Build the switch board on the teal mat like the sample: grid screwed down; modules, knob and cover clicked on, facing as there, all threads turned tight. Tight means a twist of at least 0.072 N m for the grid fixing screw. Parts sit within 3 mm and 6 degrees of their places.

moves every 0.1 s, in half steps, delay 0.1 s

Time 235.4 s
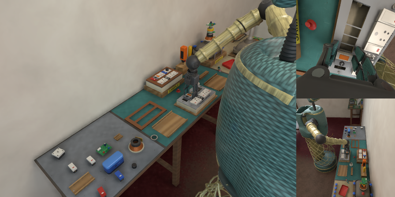C537 R555712547500600502573501432053e653585554

R500496500e504504500
R500476500e512494497
R501454498e519480494
R499444497e515474492
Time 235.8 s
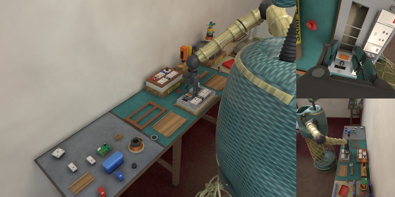C537 R555710547500600502573501432053e654584554

R498450499e512478493
R498472499
R500492500
hold
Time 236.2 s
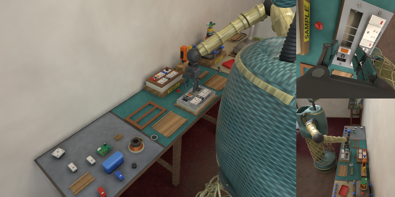C537 R555700547500600502573502432053e657580552

hold
B500500501
B500500507
B501500520
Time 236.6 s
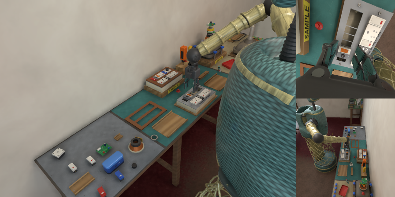C537 R555700547500600502574501432053e657580552

R496500498 B501500535
R494500499 B501500548
R495500497 B502500558
B502500565
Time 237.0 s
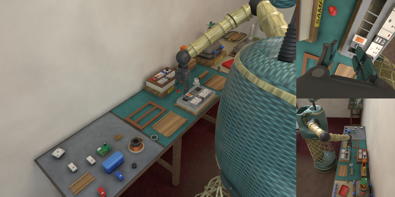C537 R535701541499600502581501441053e640580558

R498500499 B502500570
R498500499 B503500573
B503500572
B502500567
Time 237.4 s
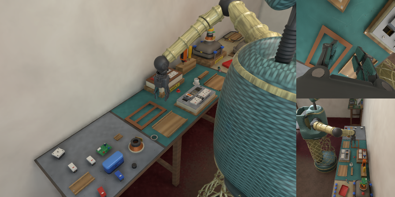C537 R502701525499600501592501460053e602580563

B502500560
R503498499500500500500 B502500550
B501500537
R502500501 B501500524
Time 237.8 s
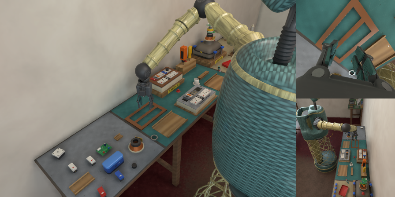C537 R479701507499600501597501476053e568580561

R504498502 B501500510
R504498502
hold
hold
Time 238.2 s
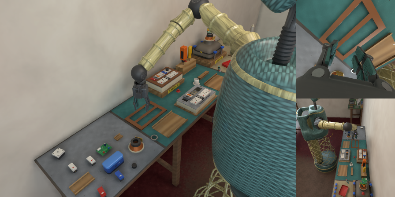C537 R475701504499600501598501479053e560579560

hold
R479500479500504500500
R459500456500510500500
R440502435500514500500e420502463
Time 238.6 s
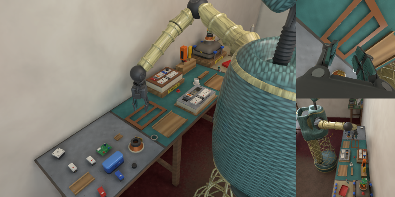C537 R473701501499600501597501477053e558579560

R428502423500516500500e410506456
R423500420500518500500e406508450
R423500420500518500500e407506444
R424502419500518500500e413506442
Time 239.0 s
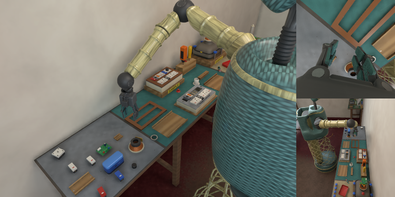C537 R457701485500600501593501464053e539580550

R424502419499518502500e416510439
R422500418501516503500e420512437
R424500419500516500500e423516434
R424502419500518500500e427518431
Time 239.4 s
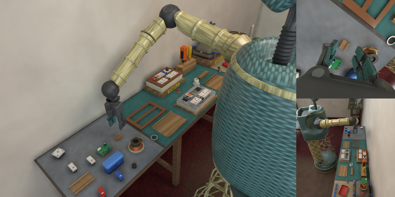C537 R440701468500600502588501452053e520582537

R423502420499518502500e432514429
R425502421499518502500e434516426
R423500420501518503500e437518423
R423500420501516503500e441518420
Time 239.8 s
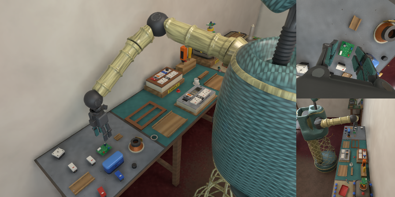C537 R423702450501600501580500441053e504586520

R426502420499514502500e445522420
R425502421499512502500e447526417
R424502423502510501500e452530415
R425506421e453536408
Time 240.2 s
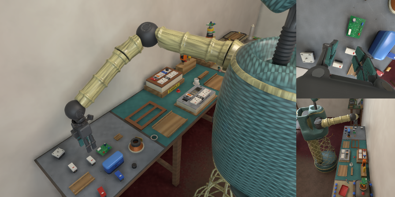C537 R406702433501600501574500432053e491591502

R428514428499502502500e459538411
R449536449e473544436
R472550475e483546461
R490542493
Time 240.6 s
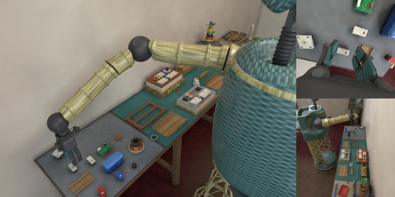C537 R393708419501600501572500431053e482600484

R498520499
R500506500
hold
hold
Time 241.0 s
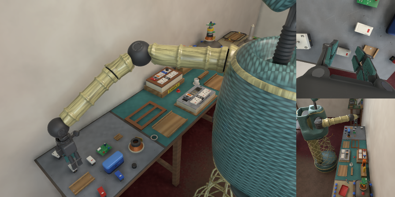C537 R392712419500600501573501431053e481604481

R501500503
R501502503
R498512504
R496524503
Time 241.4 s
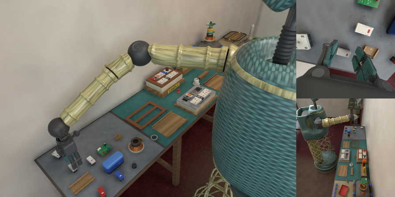C537 R392712419500600501573501431053e481604481

R497528501
R500522500
R501512498
hold
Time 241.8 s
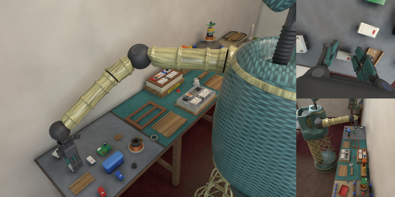C537 R391718420500600501573501431053e480608480

hold
R500498500500500500482
hold
R501500498
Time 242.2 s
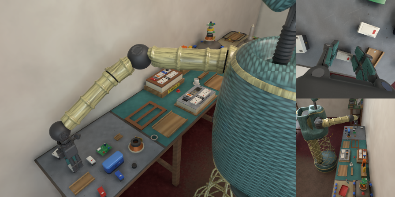C537 R391718419500600501573501431045e480608480

R501500498
R501494498
R500472500e502488510
R502444501e505466513
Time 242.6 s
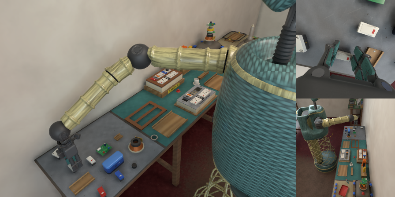C537 R391717419500600501573501431044e480608480

R512418508e508444524
R524408520e518434542
R549432541e529438565
R573466560e541448584
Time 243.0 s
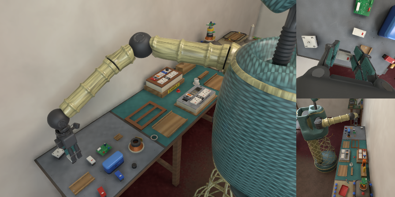C537 R395700422499600502573502431044e483597486

R587486569e547460592
R588496571e550468589
R589502570501500498500e553470583
R589502570e556472581
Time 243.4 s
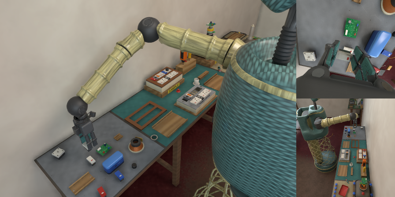C537 R413697437499600501573502431044e493586505

R590500575e561474581
R589500572e563478577
R589502572e566480574
R588502571e567478568
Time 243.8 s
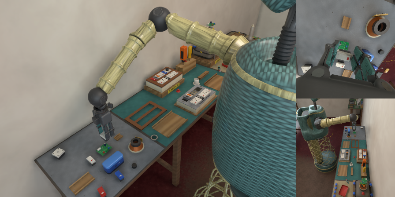C537 R433697452499600502573502431044e506580522

R589502570e571482568
R590500570e576488568
R590500570e580490565
R588502571e580486559
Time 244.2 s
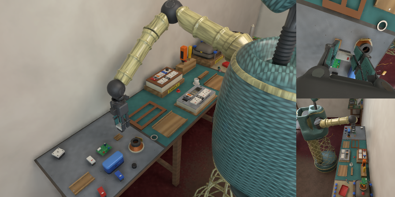C537 R452697467499600502573502431044e522576537

R587500569e584488556
R587500569e590494557
R587500569e594496554
R589502570e598496550
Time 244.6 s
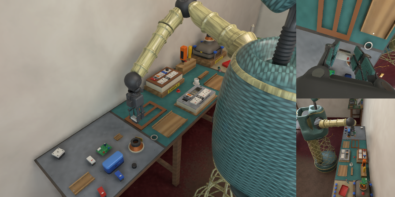C537 R471697482499600501573501431044e541574550

R588500571e607502550
R587500569501498498500e608504543
R587500569e614506540
R587500569e620512536
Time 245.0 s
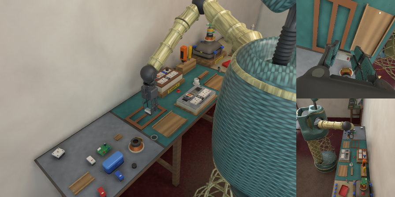C537 R491697497499600501573501432044e565574561

R587498569e626516530
R586500571e632522526
R588500571e642530520
R586500571e643536512
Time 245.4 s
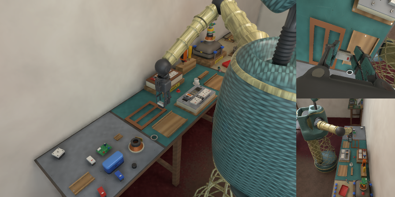C537 R512697514499600501573501432044e601580568

R585500568e645548504
R581498566e645560495
R573500560
R567500555
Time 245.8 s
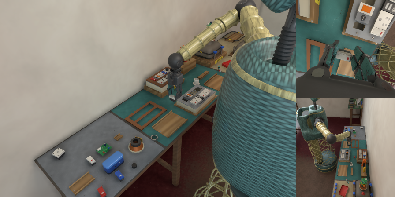C537 R528697527499600501573501432044e626589568

R563500553
R564500551
R564500551e609602455
R568502553e603584448
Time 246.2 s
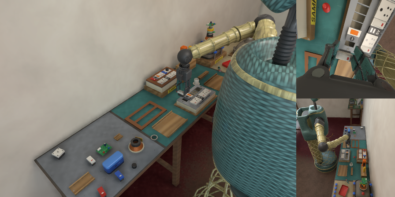C537 R542697538499600501573501432044e654609562

R575506561e598572441
R571514559
R552526543
R528530525
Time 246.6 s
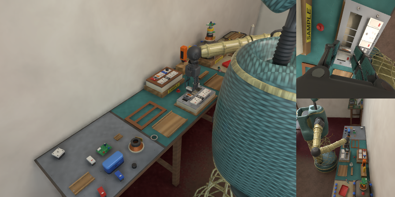C537 R557699549499600501573501432044e675627549

R508522511
R501510503
hold
hold
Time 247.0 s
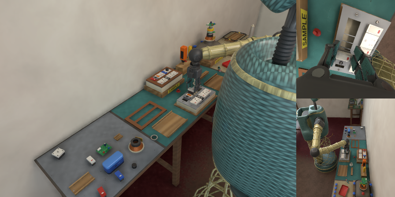C537 R560703551500600501573501432044e678628547

hold
R497510496
R497520496
R499524497
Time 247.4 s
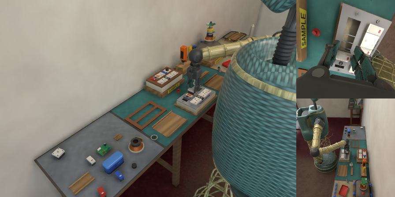C537 R559705551500600501573501432044e678628547

R501520498
R501510498
hold
hold
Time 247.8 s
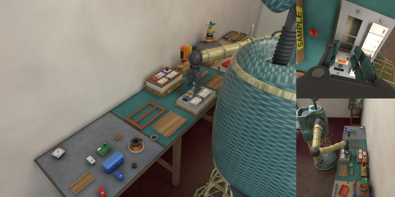C537 R559708551500600501573501432044e677627548

R498510499
R498520499
R501528498
R501532498
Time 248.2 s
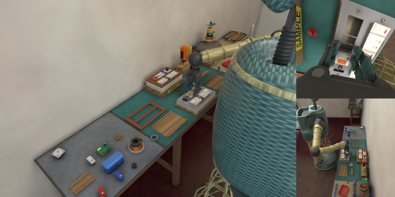C537 R559711551500600501573501432044e676626548

R501536498
R501544498
R500536500
R501534498
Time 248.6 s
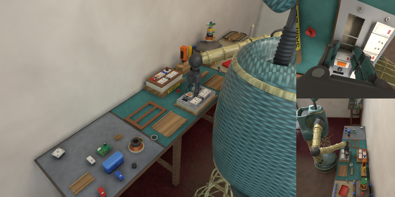C537 R559713551499600501573501432045e676626548

R501522498
R501512498
R500502500
R500494500
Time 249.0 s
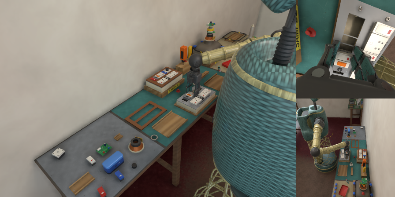C537 R559713551499600501573501432044e676627548

R500492500
R501492498
hold
R501496498500500500500
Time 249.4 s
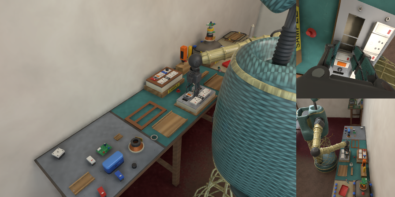C537 R559712551500600502573501432044e676626548

hold
hold
hold
R499500497501500498510
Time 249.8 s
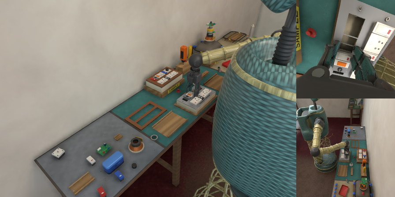C537 R560712551499600502573502432044e677626548

R499500497501500498508
hold
R500500500
R498496499
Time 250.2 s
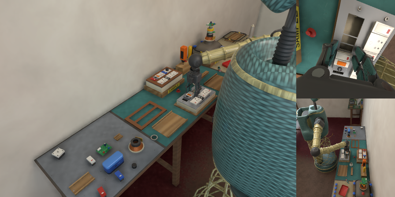C537 R560712551500600502573501432053e676626548

R496474498e504510495
R491452491
R467452468
R439468446
